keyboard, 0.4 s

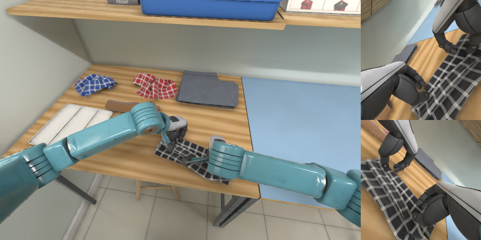R 108 510 272, 0 100 1, 26 0 97, 20, tips 15 30 123, 21 64 124, 4 67 124. L -11 509 352, 0 100 1, -64 1 -77, 16, tips 16 -32 124, 21 -61 125, 4 -64 125. Base. Head 9 49. Camera 1332, 0 75 66, 100 0 0

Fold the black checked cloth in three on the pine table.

R> z5 thumb 0 -5 2 index 0 2 1 middle 0 0 1 L> z3 thumb -1 2 1 index 0 -4 1 middle 0 0 1
